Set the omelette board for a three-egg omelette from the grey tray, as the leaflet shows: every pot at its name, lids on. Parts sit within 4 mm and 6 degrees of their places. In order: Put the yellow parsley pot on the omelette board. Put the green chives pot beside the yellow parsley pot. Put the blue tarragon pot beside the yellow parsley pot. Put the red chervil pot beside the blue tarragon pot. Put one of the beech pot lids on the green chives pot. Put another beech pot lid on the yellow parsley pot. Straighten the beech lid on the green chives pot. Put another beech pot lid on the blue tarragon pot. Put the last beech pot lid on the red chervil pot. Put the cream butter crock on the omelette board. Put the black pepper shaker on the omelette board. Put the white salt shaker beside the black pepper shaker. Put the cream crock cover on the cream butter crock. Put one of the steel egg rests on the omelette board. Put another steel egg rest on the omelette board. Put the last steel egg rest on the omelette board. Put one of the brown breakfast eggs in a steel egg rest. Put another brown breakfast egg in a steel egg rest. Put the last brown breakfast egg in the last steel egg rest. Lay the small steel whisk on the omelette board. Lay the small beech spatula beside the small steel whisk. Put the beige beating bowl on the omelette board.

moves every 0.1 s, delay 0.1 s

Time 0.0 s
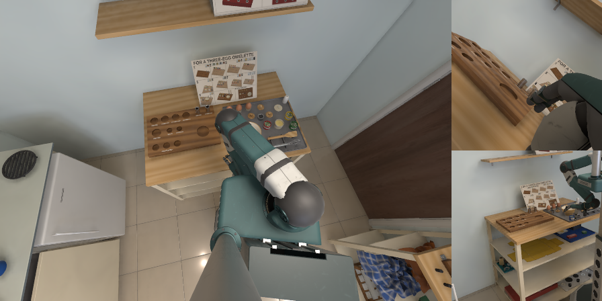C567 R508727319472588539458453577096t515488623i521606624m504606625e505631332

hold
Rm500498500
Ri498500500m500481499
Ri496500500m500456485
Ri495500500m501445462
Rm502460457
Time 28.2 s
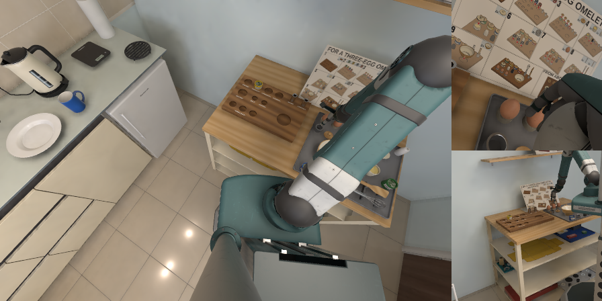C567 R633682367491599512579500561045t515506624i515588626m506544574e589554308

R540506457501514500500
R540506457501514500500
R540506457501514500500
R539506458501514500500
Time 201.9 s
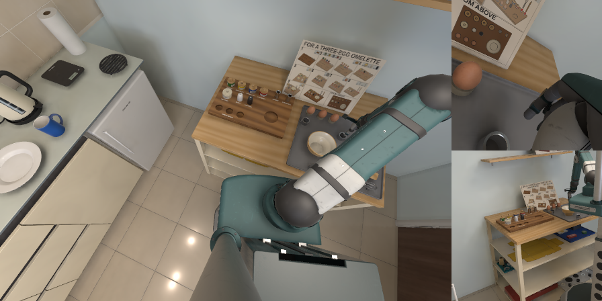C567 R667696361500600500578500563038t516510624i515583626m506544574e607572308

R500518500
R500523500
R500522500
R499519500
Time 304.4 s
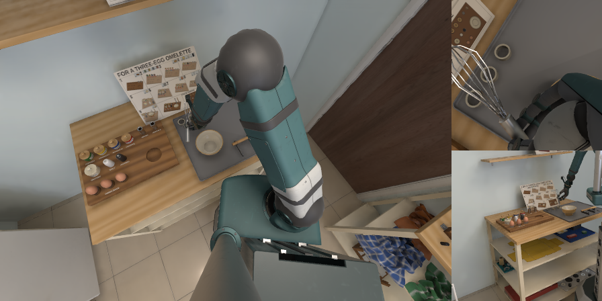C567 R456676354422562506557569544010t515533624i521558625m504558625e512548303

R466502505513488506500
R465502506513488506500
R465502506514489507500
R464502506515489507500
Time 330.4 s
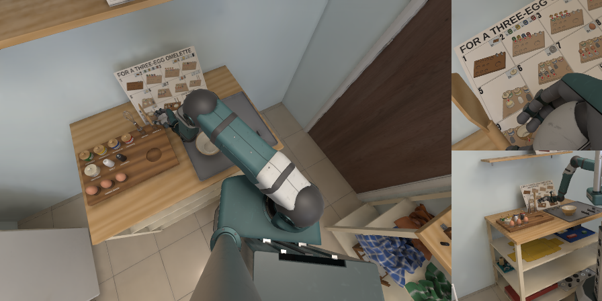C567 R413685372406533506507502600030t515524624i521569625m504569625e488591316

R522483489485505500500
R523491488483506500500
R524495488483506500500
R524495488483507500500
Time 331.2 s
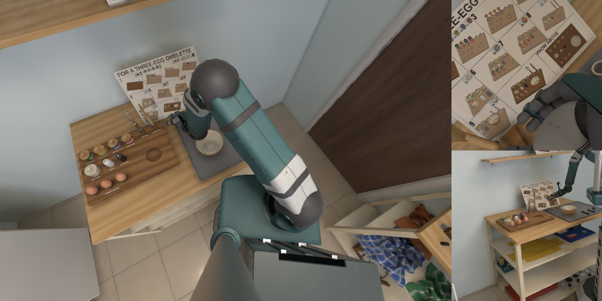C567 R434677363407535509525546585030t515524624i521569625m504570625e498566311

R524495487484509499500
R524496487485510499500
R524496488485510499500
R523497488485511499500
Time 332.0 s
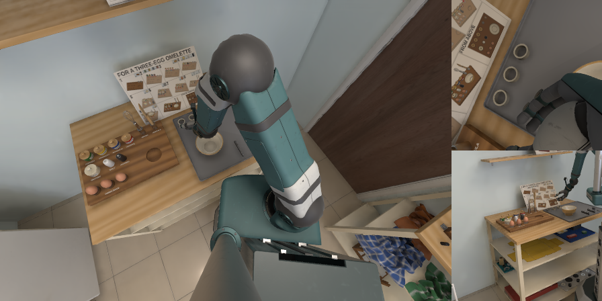C567 R455674353412544520548575546030t515524624i521569625m504570625e509550303

R523502489487512497500
R523503488487513497500
R523504488487513497500
R523505489488513497500
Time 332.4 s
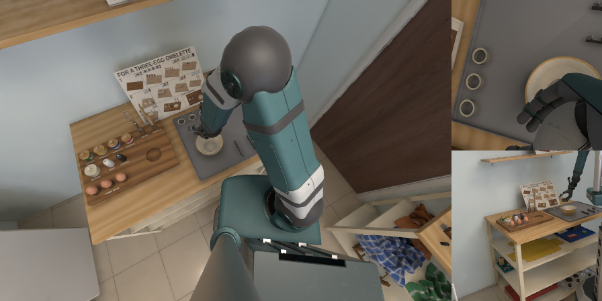C567 R465675348419552527557580520030t515524624i521569625m504570625e513545300

R523506489488513496500
R523507489488513496500
R523508488489514496500
R523509488489514496500
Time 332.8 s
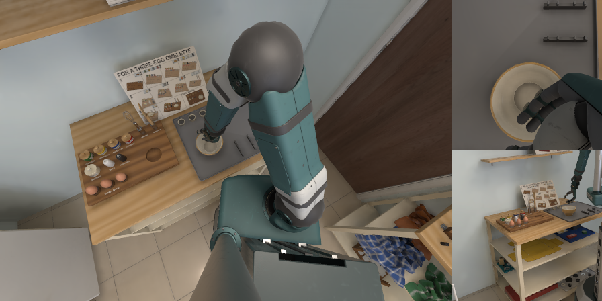C567 R476678343428561533563577495030t515524624i521569625m504570625e516543299

R522510489490514495500
R522512490490514495500
R522513489490514494500
R522514489490514494500
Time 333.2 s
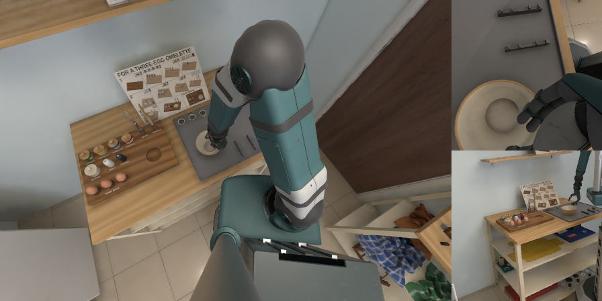C567 R486683339440571537564570470030t515524624i521569625m504570625e517543300

R519513491492513495500
R516512492493511495500
R512509494495508496500
R508506497497506498500
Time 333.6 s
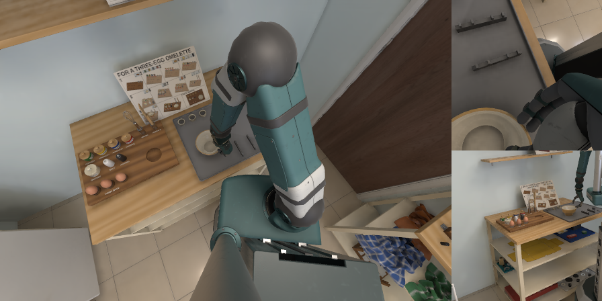C567 R494689335452579538562561451030t515524624i521569625m504570625e516546303

R504503498
hold
hold
hold
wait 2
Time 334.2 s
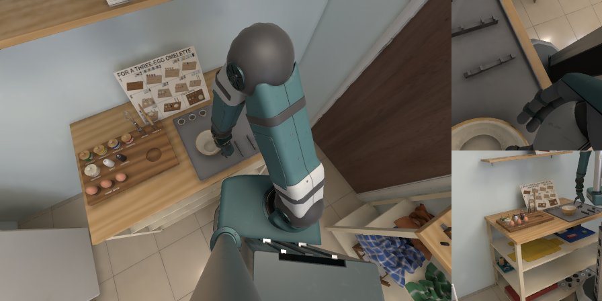C567 R495690334455580538561559448030t515524624i521569625m504570625e515547305

R499500500
hold
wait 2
R501507499
R500515499
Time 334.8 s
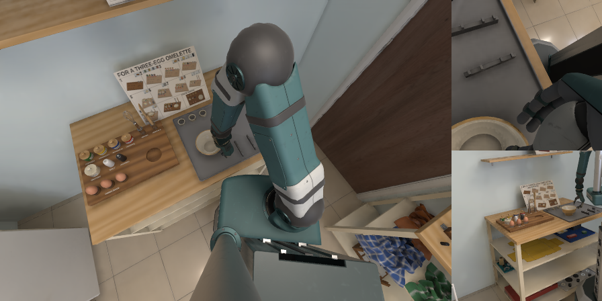C567 R495690334455580538561559448030t515524624i521569625m504570625e515547305

R499523500
R500526500
R501521500
R501513500500500500500
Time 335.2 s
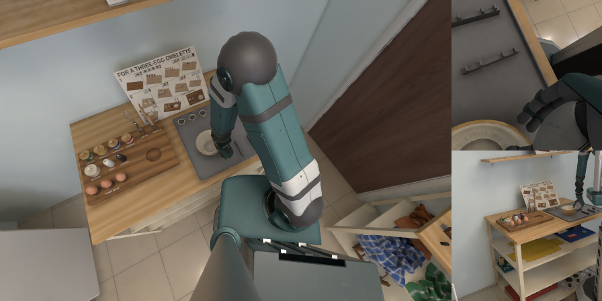C567 R495699334455581538561559448030t515524624i521569625m504570625e511554310

R500507499
hold
R500500500
hold
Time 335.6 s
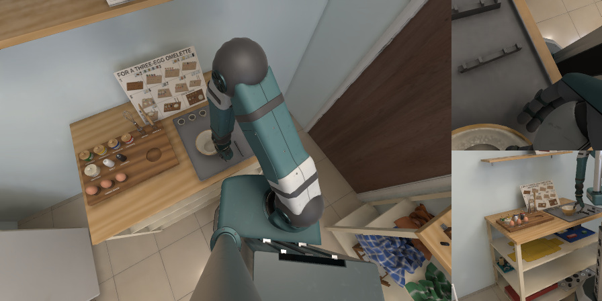C567 R495703334455581538561559448030t515524624i521569625m504570625e509557312

Rt500505500i500495500m500495500
hold
Ri500495500m500494500
Rt500504500i500495500m500494500
Ri500495500m500494500
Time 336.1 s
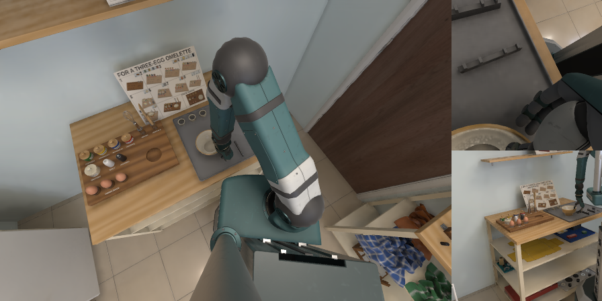C567 R495703334455581538561559448021t515529624i521564625m504564626e509557312

Rt500503500i500495500m500494500
Rt500503500i500495500m500494500
Rt499504500i500495500m500494500
Ri500495500m500494500
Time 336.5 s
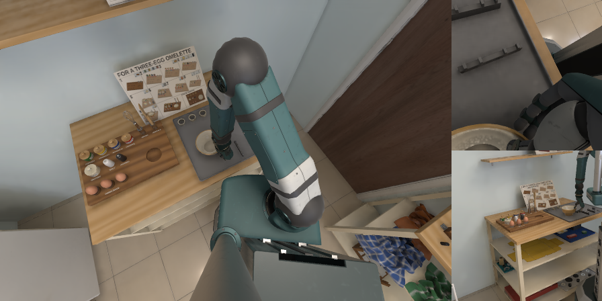C567 R495703334455581538561559448011t516532624i521558626m504557626e509557312

Ri500494500
Rt500503499i500498499m500499499
Rt501512496i499493496m501497497
Rt502518494i499491495m501495497
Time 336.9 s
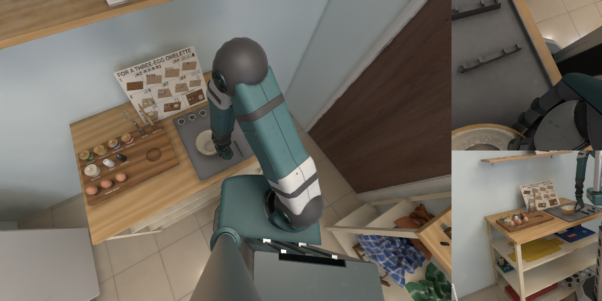C567 R495703334455581538561559448003t515534624i521552626m504552626e509557312

Rt502517494i499491496m501495497
Rt502519492i499489495m500493496
hold
Rt503520492i499487494m500491496
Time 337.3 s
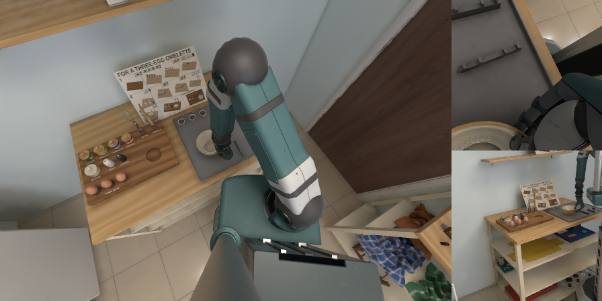C567 R495703334455581538561559448000t515537623i521551624m504552625e509557312

hold
hold
R500496500
R500491500
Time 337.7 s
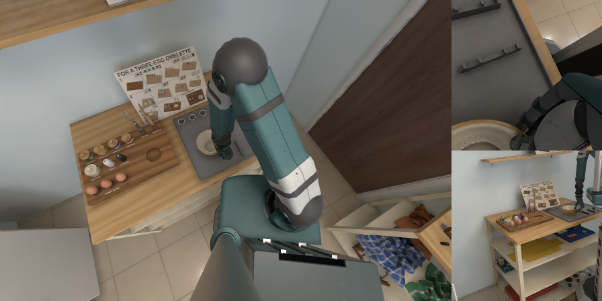C567 R495703334455581538561559447000t515537623i520551624m503551625e509557312

R500486500
R499483500t502522491i500486493
R493480500500498500500t502525489i500484492m502492495
R485480499500496500500t503528487i498483491m502491495
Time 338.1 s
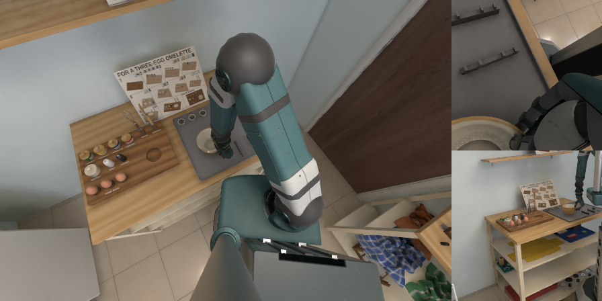C567 R495698334455581538561559447000t516537623i521551624m503550625e511553309

R475487498501494501500
R467494497501492501500m500490494
R460498497500490500500
R457499497500490500500
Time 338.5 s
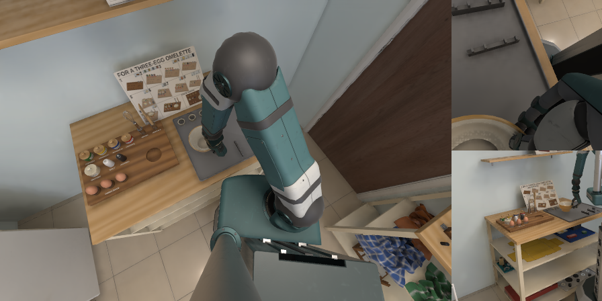C567 R485692333452581534566559453000t516537623i521551624m506551625e509550304

R454499496501490501500
R453499496501490501500
R453499496501491501500
R453498496501492501500
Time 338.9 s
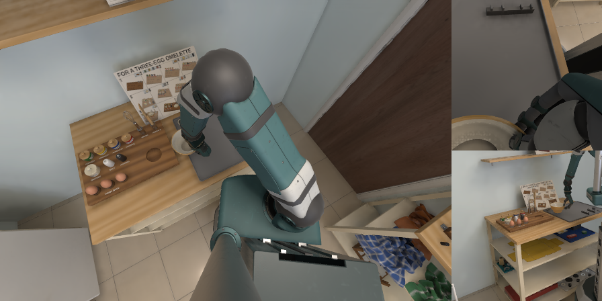C567 R465692331448581526572558463000t516538623i521551624m506551625e500554300

R455498496501492501500
R456498496500493501500
R460499496500494501500
R464499497501495501500
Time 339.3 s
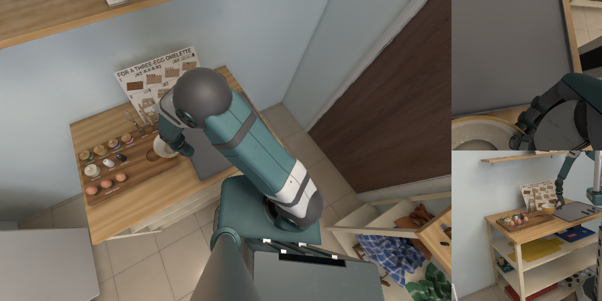C567 R445692329445581520576558471000t516538623i521551624m506551625e492559297

R469498497501496501500
R473498498501496501500
R478499498501497501500
R483499498500498501500
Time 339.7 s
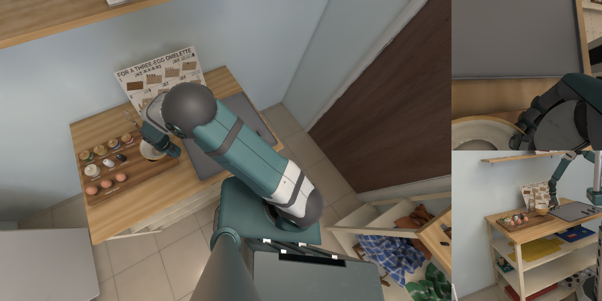C567 R431692327444581516578558476000t516538623i521551624m506551625e487564295

R487498499500498501500
R491499500
R496499500t502527487i498484492m499489493
R499499500501500502500
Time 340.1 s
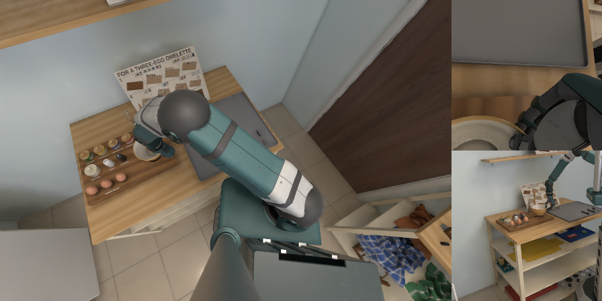C567 R425692327444581515578558478000t516538623i521551624m506551625e484567294

hold
hold
R500498499500499500500
R499498498499499499500
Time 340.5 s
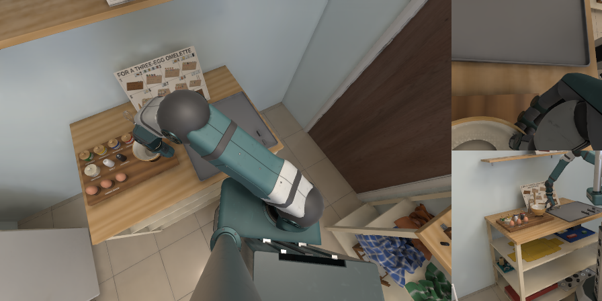C567 R424692327443581515578559479000t516538623i522551624m507551625e484567294

R499498497499498498500
R498498496499498498500
R498498497499498498500i498485493m498487493
R499499498499499498500
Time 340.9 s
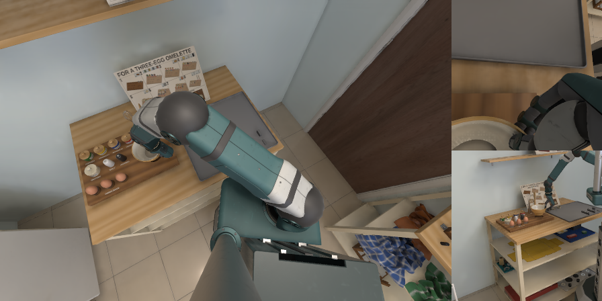C567 R424691325445583512580556480000t516538623i522551624m507551625e484568294

R500499499i499484492m499488493
Ri502481490m501492495
Rm501494496
Ri499483491
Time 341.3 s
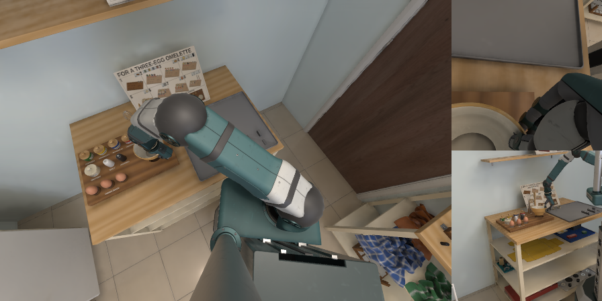C567 R423691325447584511582554480000t517537623i520552624m504548623e483569293

hold
R500501499
R500503498501501501500
R499504497501502501500
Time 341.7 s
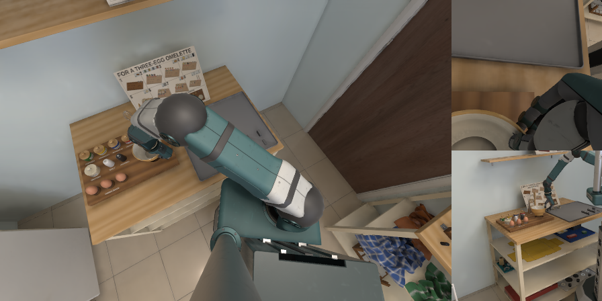C567 R423692325447584511582554480000t517538623i521551624m504549623e483569293

R499504497
R499504497501501501500
R499504497t500527487i498483492
R500504498500501501500
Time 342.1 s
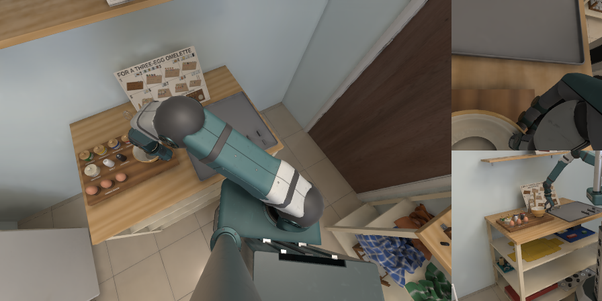C567 R423694324447584513581555478000t517538623i521551624m504549623e482570293

R500505498
R500505499i497485493
R500505499
R500504500
